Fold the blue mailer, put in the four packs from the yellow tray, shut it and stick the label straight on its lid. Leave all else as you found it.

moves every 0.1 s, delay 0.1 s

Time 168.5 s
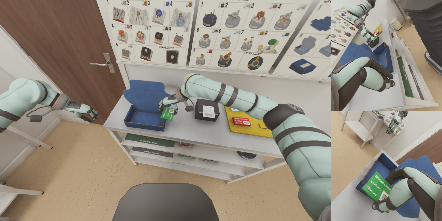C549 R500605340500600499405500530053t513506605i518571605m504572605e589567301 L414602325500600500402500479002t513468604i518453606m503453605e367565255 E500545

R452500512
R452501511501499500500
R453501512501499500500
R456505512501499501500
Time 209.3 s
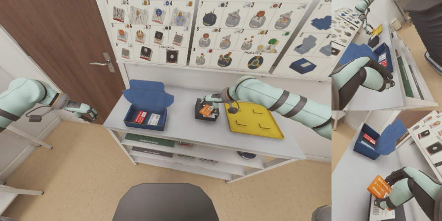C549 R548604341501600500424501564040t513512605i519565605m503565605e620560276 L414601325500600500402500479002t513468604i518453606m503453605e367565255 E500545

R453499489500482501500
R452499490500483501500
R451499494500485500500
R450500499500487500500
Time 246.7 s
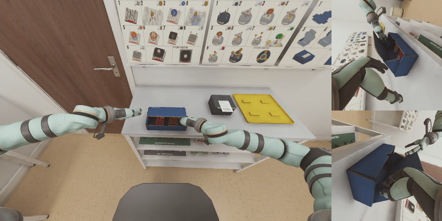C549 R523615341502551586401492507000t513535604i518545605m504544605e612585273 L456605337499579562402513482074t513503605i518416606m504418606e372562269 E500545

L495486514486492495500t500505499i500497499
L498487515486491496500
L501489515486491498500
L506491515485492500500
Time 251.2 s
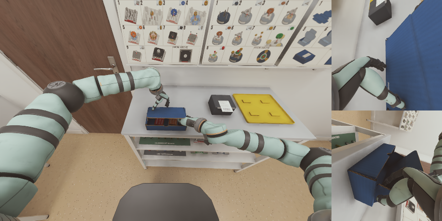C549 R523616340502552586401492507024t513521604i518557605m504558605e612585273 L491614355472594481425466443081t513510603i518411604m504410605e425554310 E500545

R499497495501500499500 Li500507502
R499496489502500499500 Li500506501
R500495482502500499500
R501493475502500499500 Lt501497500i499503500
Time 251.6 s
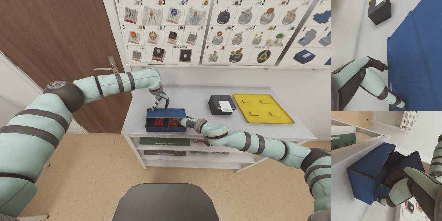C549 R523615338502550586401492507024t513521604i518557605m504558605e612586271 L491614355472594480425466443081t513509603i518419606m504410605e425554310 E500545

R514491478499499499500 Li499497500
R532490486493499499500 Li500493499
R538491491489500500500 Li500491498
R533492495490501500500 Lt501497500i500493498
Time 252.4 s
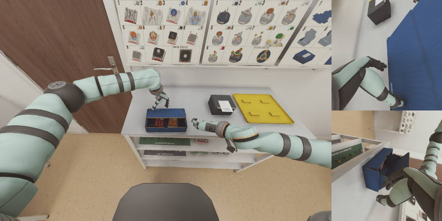C549 R540610328502561579400494507024t513521604i518557605m504558605e626566261 L491614355472594480425465443081t513507603i518411604m504410605e425554311 E500545

hold
hold
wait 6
R499498499i500501500
R500493498496499500500t500494500i500506500m500506500
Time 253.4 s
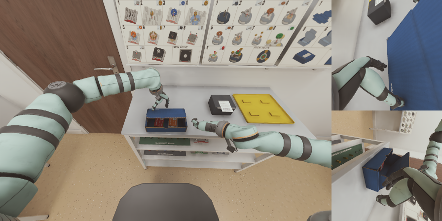C549 R540610328502562579400494507024t513521604i518557605m504558605e626566261 L491614355472594480425465443081t513507603i518411604m504410605e425554310 E500545

R500487496492499499500t500489500i500512500m500512500
R500481495488498498500t500484500i500516500m500516500 Lt502499500
R500477494485498498500t500482500i500517500m500517500
R500476494484498498500t500484500i500515500m500515500
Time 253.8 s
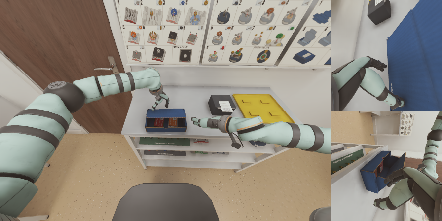C549 R541605326502572569400497506050t513509605i518571606m503571605e626556264 L491614355472594480425465443081t513507603i518411604m504410605e425554310 E500545

R498476494484498499500
R491476496484498499500
R481477498483497499500e485477525
R469480499484496499500
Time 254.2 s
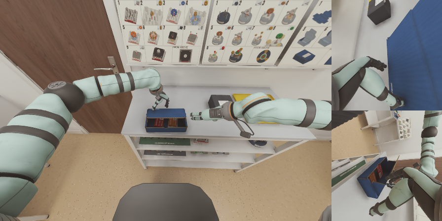C549 R538595324501587550400500503075t513495604i518583606m503583605e624540269 L491614355472594480425465443081t513506603i518411604m504410605e425554311 E500545

R459483501485496498500
R454489503486497499500
R453496504488498500500
R453501504490498500500
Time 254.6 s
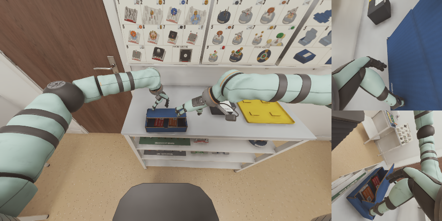C549 R520590324501596529400502498076t513495604i518583606m503583605e612536286 L491614355472594480425466443081t514507603i518411604m504410605e425554310 E500545

R455503504491498500500
R462504504492499500500
R471503503494499501500
R485501500
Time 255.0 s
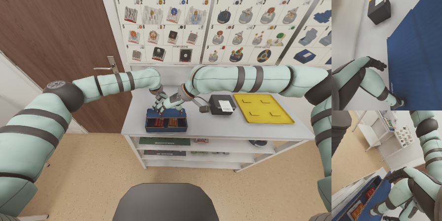C550 R502592326501599515400502495076t513495604i518583606m503583605e595538300 L491614355472594480425466443081t514506603i518411604m504410605e426553310 E500545

R496500499
hold
hold
hold
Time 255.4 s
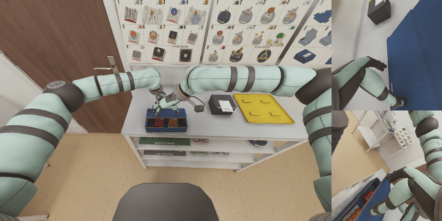C549 R500592326500599514400501494076t513495604i518583606m503583605e592539302 L491614355472594480425466443081t514506603i518411604m504410605e425553310 E500545

Lt501499500
hold
hold
hold
Lt500499501
hold
Lt500499500
Lt500499500
hold
hold
hold
hold
Lt500499500
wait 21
R500503497 L499500499501499499500
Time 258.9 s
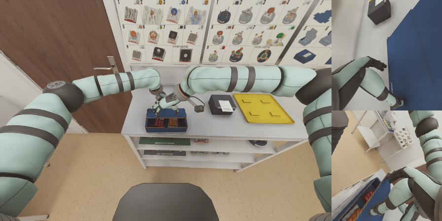C549 R500592326500599514400501494076t513495604i518583606m503583605e592539302 L491614355472594480425466443081t513506603i518411604m504410605e425553310 E500545

R500509495500499500500 L499501498502497498500
R500514493500498500500 L499502498502495498500
R500517492 L499502498502494497500
R500519492500499500500 L500502498503493497500
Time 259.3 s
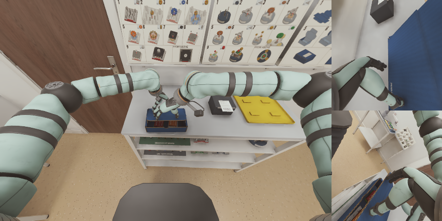C549 R500597324500599514400501493076t513495604i518584606m503583605e592542302 L491615354475595481428468438081t513506603i518411604m504410605e424554310 E500545

R500520492 L500502498503493497500
R500520492500499499500i500499500 L499502498502494497500t500501501
R500519492 L499503498502495497500t500503501
R500520493e499510500 L499503498502496498500t500504501
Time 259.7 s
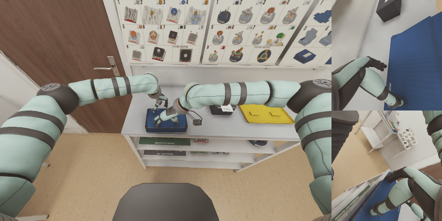C549 R500607321500599514400501491076t513495604i518584605m503583605e592547302 L491617354481597482433474430081t513506603i518411604m504410605e421555309 E500545

R500519494i500498500 L499503497502497499500
R500516495 L499503497501498499500t500502500
R500513496 L499502498
R500509498
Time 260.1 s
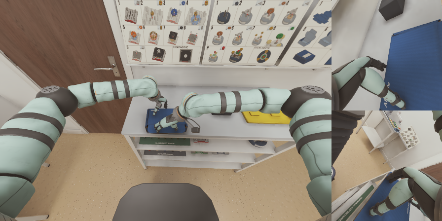C549 R500615319500599513400501491075t513495604i517583605m503583605e592552302 L491619354484597483435477427081t513510603i518411604m504410605e420556309 E500545

R500506499 L500499498501500500500
R500506500499500500500 L500499498
R500507500498500500500i500501500
R500509500498500500500 L500499499500500499500
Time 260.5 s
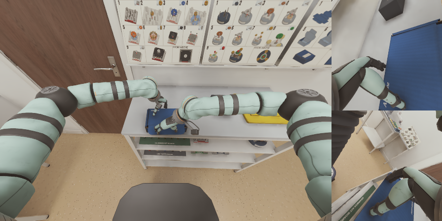C549 R500618319499599512400500491075t513495604i517582605m504583605e592555302 L491619354484597484435477427081t513511603i518411604m504410605e419557309 E500545

R500512501498500499500
R501513502498500498500t499501500
R501515501497501499500m498501501 L499500501500501500500
R501516500497501499500 Lt499498501
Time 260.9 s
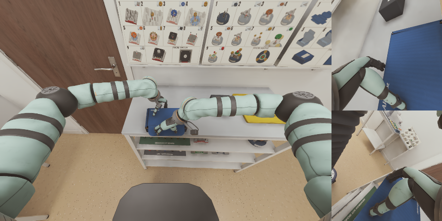C549 R500621320499599510400500491076t513494604i517583605m504583604e591557303 L491619354484597484435478427081t514513602i518411604m504410605e419557310 E500545

R501515500497500499500 L500501501
R500512499m498499501 L500500500501501499500t499498501
R500509497499500499500m499498501 L500498498
R500505495499500499500 Lt500499500
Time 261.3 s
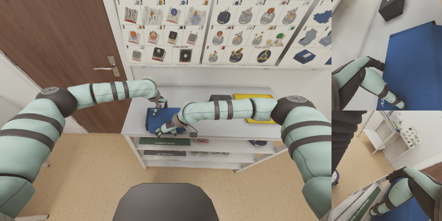C549 R500627318499600506400500491076t513496604i517583605m503584605e590561301 L491620353485598485434479428081t513510603i517410604m504410605e419557308 E500545

R500504496
Lt500501500i501502501
hold
hold
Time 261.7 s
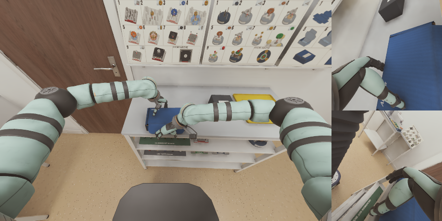C549 R500629317500600505400501491075t513496604i517583605m503583606e590562302 L491619353485598485434479428081t513510603i517410604m504410605e418557308 E500545

R499499504 L500497500496500504500i502502501
R499499508500501500500 L500495501492500508500
R500498508501501500500t499500500 L501494502491501509500i502503501
R500498506502500500500t498500500 L501494502492502508500
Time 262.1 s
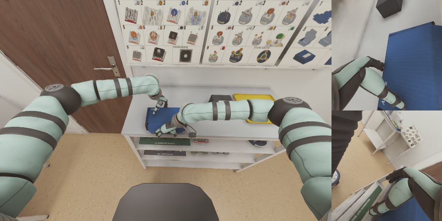C549 R500629320500600505400501491075t514496604i517583605m504583606e590562302 L491618354478595477436468430081t513511603i517408603m504410605e423555310 E500545

R500498506502500500500 L501495501494502507500i502505502
R500498506502501500500t497499500 L501496500495502506500i502506502
R500497505503501500500 Li502507503
R500495505503500500500t496500500 Li502508503
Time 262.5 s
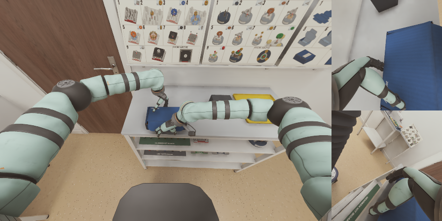C549 R500629322500600509400501492076t514495605i517583605m504583606e589562302 L491617355468590470439456434081t513511603i517407603m504410605e431553311 E500545

R500494504502500500500t496500500 Li502509503
R500493504502500500500m498499499
R500492503 Li503509503
R500491503t496501499 Li503508503
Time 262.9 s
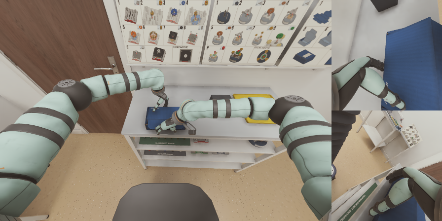C549 R500626324500599512400501491076t513494605i517583605m504583605e589561302 L491616355468590470439456434081t513511603i517410604m504410605e431553311 E500545

R500490502 Li503508503
R500490501t496501499
R500489501
R499489501t498500500m498500501
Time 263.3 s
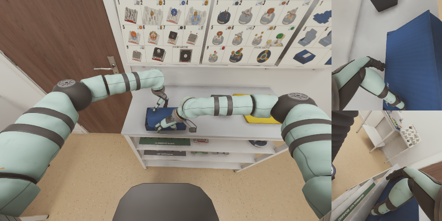C549 R500623324500599512400501491074t511496604i517583605m503583605e590559302 L491617355468590470439456434081t513511603i518413605m504410605e431553311 E500545

R499490502t499499500
R500490502 Li502504501
R500490503
R500491505t499499500 Lt503498501i501502501
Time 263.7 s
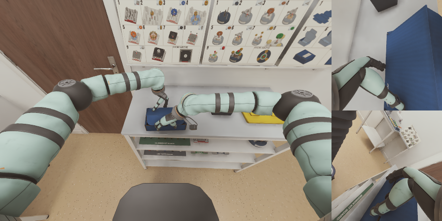C549 R500619325500599512400501491075t512496604i517583605m504583606e590556303 L491616355468590470439456435081t511513602i518414605m504410605e432553311 E500545

R500494504
R500496502 Lt505495502i501499500
Rt500499500 Li502498500
Lt506494503
R500497502 L498502497501499499500t507494503i501498500
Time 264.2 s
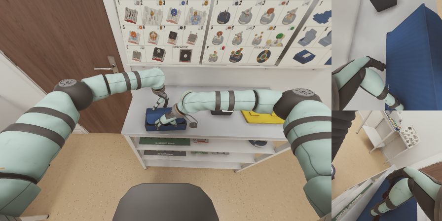C549 R500618326500599512400502490076t512495605i517583605m504583606e589555303 L491616355467589469439455435081t510513602i518414605m504410605e432553311 E500545

R500496506499499500500m497500499 L496501498500495500500t507493503i501498499
R499495511498497500500 L493501499500491500500t508493503i501497499
R499494512494499501500m496500499 L495502498500493499500
R499494510490501501500t500501500 L497503497501497499500t511495502i500499500
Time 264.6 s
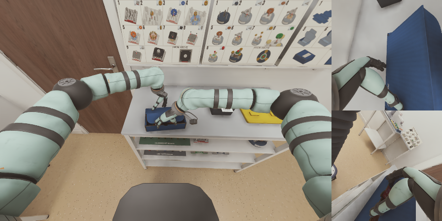C549 R500617329500600509401502486075t512495605i517583605m505582605e588556304 L489615356469588465445453431081t508511603i519411604m504410605e432552312 E500545

R499496508489501500500m495501500 L499503497503498498500i499500500
R499496506489501500500 L500501497503499497500t510495502i499501500
R499497503492501500500t501500500 L500501496503499498500t508497501
R499498501495501500500m497501500 L500501496503499498500t506498501
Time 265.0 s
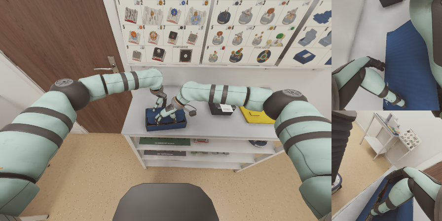C549 R500616331501600493401500486075t512496605i517583605m503583605e585557305 L489616355471590467445456429081t515508604i518410604m504410605e430552311 E500545

R500498500 L500501496503499497500i500502501
R500498499501501501500 L501501496504499496500t505499500
R500498499504502501500 L500502496504499496500t504500500
R500498499505502501500m498501499 L500502496504499497500i500503501
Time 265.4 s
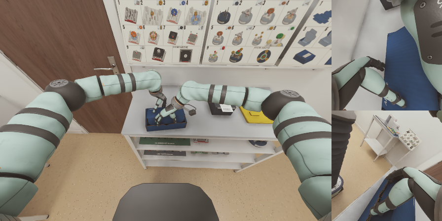C549 R500617331500600491401499486075t513496605i517583605m503583605e584558305 L489617355475592471444462427081t515509604i517410604m504410605e427553311 E500545

R500498499506501500500 L501502496504499497500
R500497499506501500500e502494500 L500502496504500497500t503500500i501503501
R500497499m498501500
L500501497
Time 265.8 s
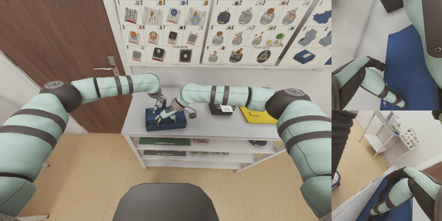C549 R500617330501600499401500487075t513496605i517583605m503583605e586557305 L489617355478594475443467425081t515510604i517411604m504410605e424553310 E500545

Lt502500500
hold
Li502503501
Lt501500500
hold
Rm497499500 L500501497500500499500
Lt501500500i502502500
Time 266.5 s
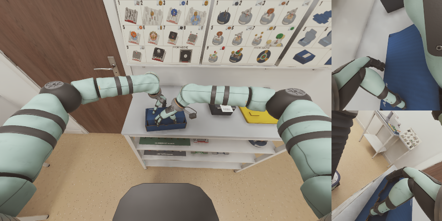C549 R500617330500600499401500487076t513496605i517583605m504584605e586556305 L489618355479594475443467425081t514510603i518411604m504410605e423553310 E500545

Lt501500500i502503501
Li502504501
Li501505502
Rm497498500 Lt500500499i501506502
Li501507502
Lt501499500i501508502
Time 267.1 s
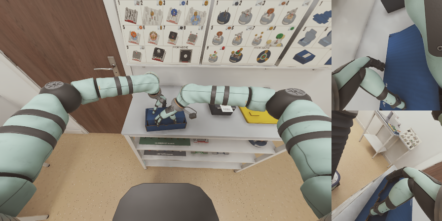C549 R500617330500600499401500487076t513496605i517583605m504584605e586556305 L489618355479595475443467424081t513511603i518412604m504410605e423554310 E500545

hold
Lt500497501i501508502
Rm497497500 Lt503496501i501509502
Lt502495501i501510502
hold
Lt501494501i501511503
Rm497497500 Li501512503
Lt501495501i501513503
hold
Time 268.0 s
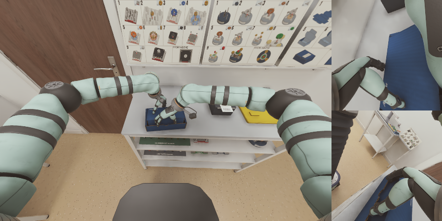C549 R500617330500600499401500487075t513496605i517583605m504584605e586556305 L489618355479595475443467424081t513509603i517413605m504410605e423553310 E500545

Rm497496500 Lt501497500
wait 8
Lt500497501
hold
hold
Li502512502
hold
R500498501501501500500m497496500
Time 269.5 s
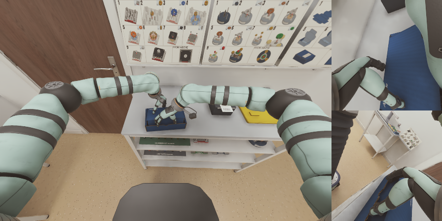C549 R500617330500600499401500487075t513496605i517583605m504584605e586556304 L490618355479595475443467424081t513509603i518415605m504410605e423553310 E500545

hold
hold
hold
Li501511502
hold
Rm497495500
hold
Li500511502
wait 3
R501497499504499501500 L499502498503497498500
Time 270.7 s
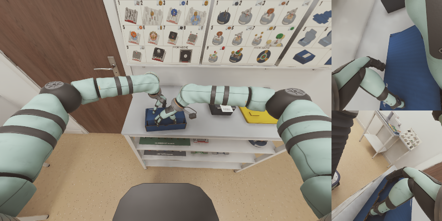C549 R500617330500600500401500486075t513496605i517583605m504583605e586556305 L490618355479595475443467424081t513509603i518415605m504410605e423554310 E500545

R501496497508497501500 L499503498505495497500t501497500
R501494493509498501500m497497501 L499503497505497496500i501510502
R502491489509500501500 L499503497505499496500
R501488485507500501500m498500500 L499503497505500496500
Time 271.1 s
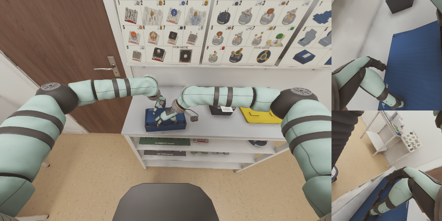C549 R500615328499599511401501483073t513496605i517583605m501579606e588555304 L490619355484597480446474420079t513507603i518421607m504410605e421554309 E500545

R501486483505500500500m500502500 L500502497506501496500i500504501
R501485483m502504499 L500502497506501496500
R501485486m503503500 L500502497505501496500i499500500
R501486489 L500502498504501496500i499498499
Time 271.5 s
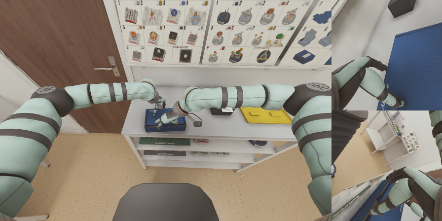C549 R501609322499598517401502483074t513496605i517583605m502582605e592550302 L490620354490599488444484419077t514507603i518424608m504410605e417556308 E500545

R501488492m501501500 Li500497499
R500490496 Li500493499
R500493499 L500500499i500490498
R500496499 L500500499501500499500i500491498
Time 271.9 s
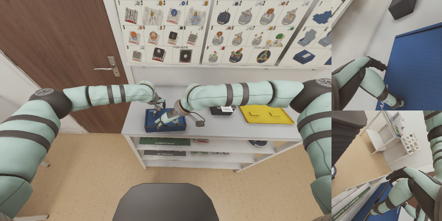C549 R501605320499599517401502483075t513496605i517583605m503583606e593546302 L490620354492599490443487419080t514507603i518418606m504410605e415557307 E500545

hold
Li500496499
hold
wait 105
R501498500501500500500i500499500 Lt500498501i500501500
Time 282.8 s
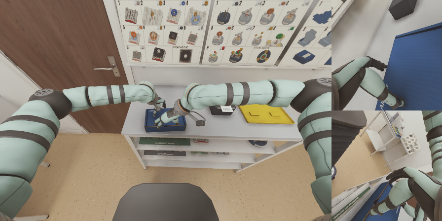C549 R501605320499599517401502483075t513496605i517583605m503583605e593546302 L490620354493599490443488419081t514507603i518412605m504410605e415558307 E500545

R509497500503497498500t500506500i500493500m500494500 L500496499t499487503i500506501m500506500
R519495501506495495500t500511500i500488500m500489500 L500493499t499482502i500511501m500512500
R527493502509493493500t500511500i500488500m500488500 L500489498t499485501i500509500m500512500
R533492503511491491500t500510500i500488500m500488500 L499485498501501500500t500491500m500512500
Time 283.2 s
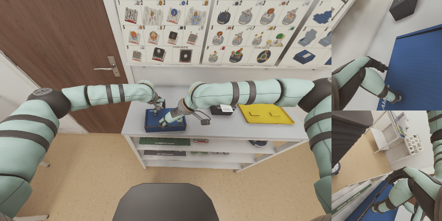C549 R507603320503597524403508478059t513503605i517574605m503576606e596544300 L490619354493599490443488419062t513494605i517422607m504419605e415557307 E500545

R536492503511490490500t500510500i500488500m500488500 L496484499501504500500t500494500i500506499m500512500
R536492503511490490500t500510500i500495500m500495500 L494486499500506499500t500494500i500508500m500512500
R536492503511491490500t500508500i500495500m500494500e517485484 L492490498500508499500t500493500i500509500m500512500e493494498
R536492504511491489500t500503500 L491493498501509499500t500499500i500510500m500505500
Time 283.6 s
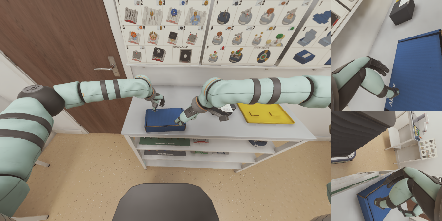C549 R523600323511590541409526467037t513515605i517563605m503564606e605539293 L488613354493599492438489423042t513486605i517430606m504433606e412554306 E500545

R536492504512490489500m500498500 L491495499501508499500t500497500i500504500m500504500
R536493503512490490500t500509498i500493499m500496499 L492495499500508499500t500500499i500502499
R534494503510490490500t500501500i501500500m500499500 L492495498500509499500t500492498i500505499m500504499
R533495503510489490500i500501500 L491496498501509499500t500499500i500503500m500501500
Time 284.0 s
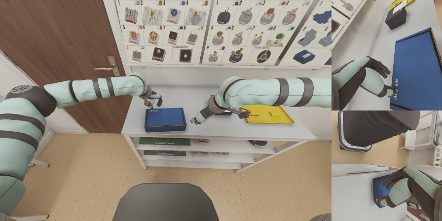C549 R540597325516579559420546460026t513520604i517558605m503560605e613534284 L484611354494600493428491432033t513483605i517437605m504439605e408553305 E500545

R530497502509488490500 L491496498501508499500t500495499i500504499m500502499
R528498501509488490500 L491496498500508499500t500502500i501500500m500499500
R527500500508487491500 L492496499500509499500t500502500i500499500
R526500500507487491500 L492496499501509499500
